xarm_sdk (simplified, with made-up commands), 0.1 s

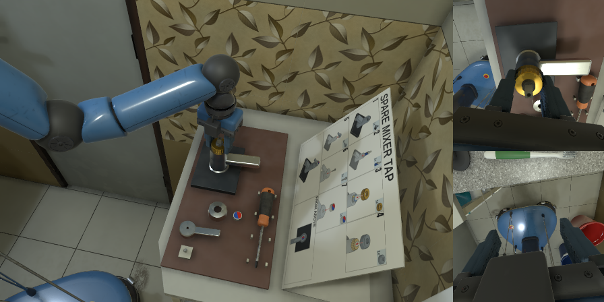R 454 -81 141, 0 0 -100, 0 -100 0, 94. L 501 450 119, 0 0 -100, 96 -30 0, 39. Base. Camera 583 -70 786, -7 60 -80, 99 16 3
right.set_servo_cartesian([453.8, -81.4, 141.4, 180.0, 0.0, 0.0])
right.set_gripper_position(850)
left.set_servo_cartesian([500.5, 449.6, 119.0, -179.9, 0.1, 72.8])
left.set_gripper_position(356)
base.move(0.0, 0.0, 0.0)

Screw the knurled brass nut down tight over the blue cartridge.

right.set_servo_cartesian([454.0, -81.4, 141.3, 180.0, 0.0, 0.0])
left.set_servo_cartesian([500.8, 449.7, 118.7, -179.9, 0.1, 47.8])
left.set_gripper_position(314)
